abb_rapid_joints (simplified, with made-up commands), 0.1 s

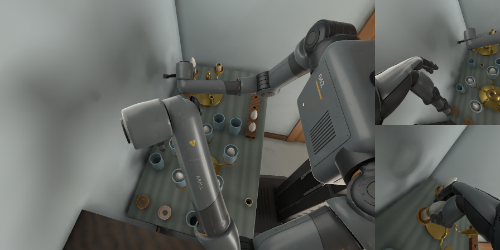R joints 14 15 -1 82 -22 -97 90, 533 -435 177, 0 0 -100, -2 -100 0, 26, tips 16 25 123, 25 69 125, 6 67 124, -14 42 57. L joints 54 35 -22 114 65 -96 12, 560 49 524, 0 -1 -100, -62 78 -1, 96, tips 17 13 122, 29 -106 123, 6 -107 125, -13 -40 67. Torso joints 850. Base. Camera 394 319 1018, 12 -51 -86, -99 -8 -8
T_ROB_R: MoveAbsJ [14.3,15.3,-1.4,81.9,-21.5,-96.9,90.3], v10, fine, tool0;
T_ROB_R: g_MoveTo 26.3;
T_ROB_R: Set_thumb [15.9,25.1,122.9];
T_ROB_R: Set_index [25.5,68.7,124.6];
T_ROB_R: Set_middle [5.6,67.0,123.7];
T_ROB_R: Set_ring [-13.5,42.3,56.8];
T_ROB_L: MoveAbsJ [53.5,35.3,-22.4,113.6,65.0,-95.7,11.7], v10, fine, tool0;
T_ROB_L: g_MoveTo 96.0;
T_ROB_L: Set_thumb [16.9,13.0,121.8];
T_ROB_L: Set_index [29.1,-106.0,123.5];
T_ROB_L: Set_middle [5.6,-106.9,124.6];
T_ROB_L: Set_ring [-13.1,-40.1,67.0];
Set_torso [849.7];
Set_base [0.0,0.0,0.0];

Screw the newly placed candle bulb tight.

T_ROB_R: MoveAbsJ [15.6,14.7,-1.1,80.3,-22.5,-98.5,92.6], v80, fine, tool0;
T_ROB_R: g_MoveTo 11.3;
T_ROB_R: Set_thumb [18.1,37.6,119.9];
T_ROB_R: Set_index [24.6,62.1,122.8];
T_ROB_R: Set_middle [5.6,63.1,122.3];
T_ROB_R: Set_ring [-13.3,41.5,57.4];
T_ROB_L: MoveAbsJ [53.5,35.3,-22.3,113.7,65.1,-95.8,11.8], v10, fine, tool0;
T_ROB_L: Set_thumb [16.9,12.7,122.0];
T_ROB_L: Set_ring [-12.9,-40.2,66.9];
